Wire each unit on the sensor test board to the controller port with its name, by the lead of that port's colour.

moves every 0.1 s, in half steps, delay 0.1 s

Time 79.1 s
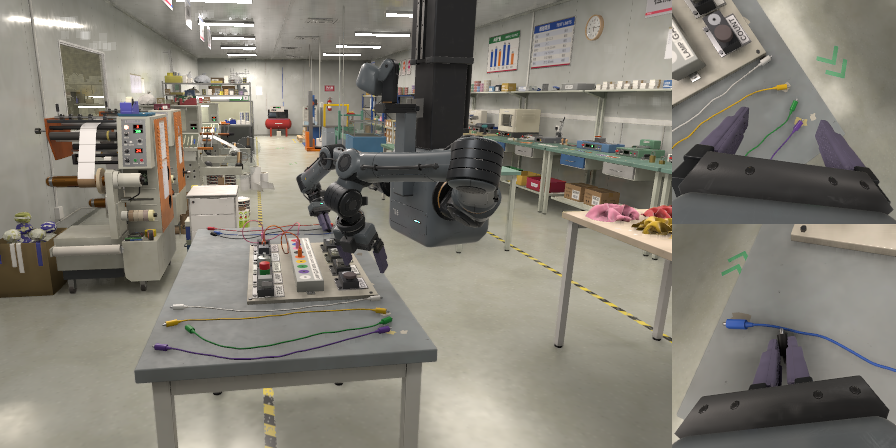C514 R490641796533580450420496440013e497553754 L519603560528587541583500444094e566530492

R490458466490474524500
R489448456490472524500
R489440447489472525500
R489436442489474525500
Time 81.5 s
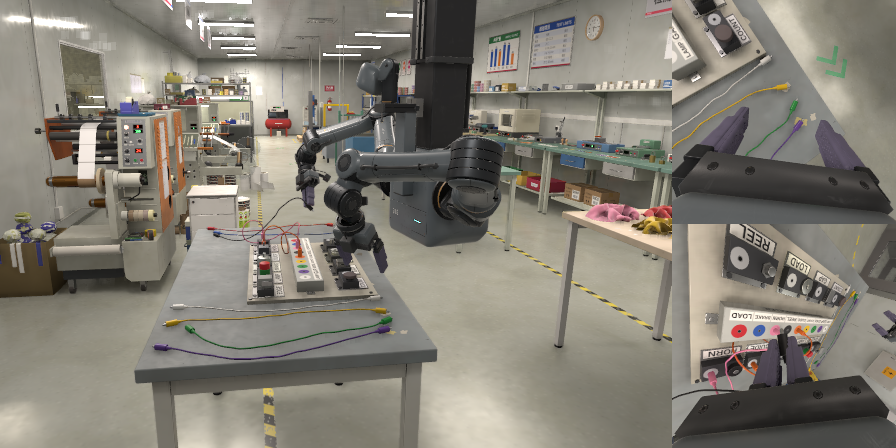C514 R473600722508575435565446446013e545520756 L519603560528587541583500444094e566530492

R488498441489474525500
R488498441489474525500
R489498442490474526500
R489500442490472526500
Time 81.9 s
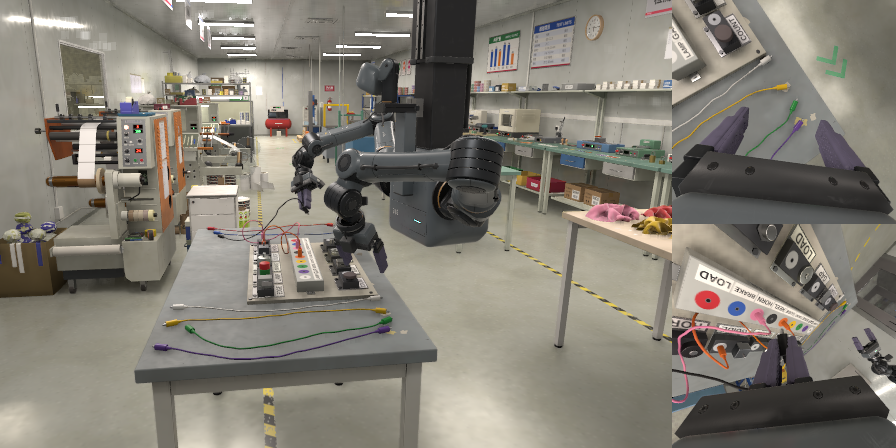C514 R470600708507571430584458465013e544525759 L519603560528587541583500444094e566530492

R488498441489474525500
R488500441489474525500
R489504444490474526500
R492514452490474526500
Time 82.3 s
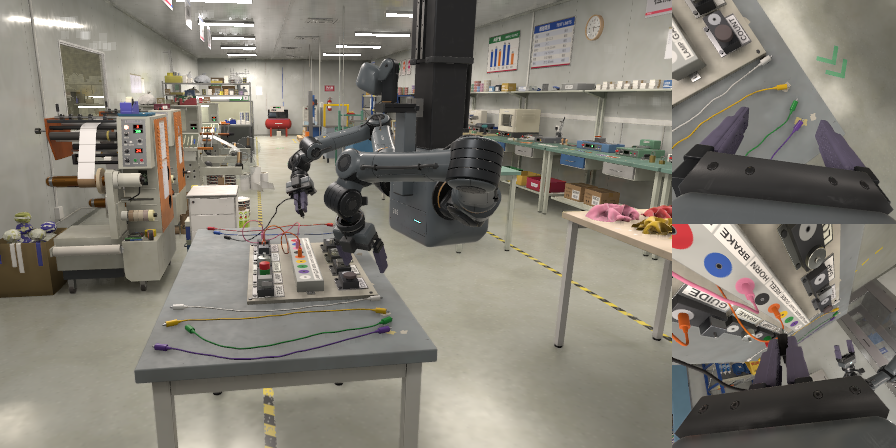C514 R468600695509567426596473487013e539530761 L519603560528587541583500444094e566530492

R493526458490474526500
R496542468490474524500
R497556479492476523500
R498564488494482517500
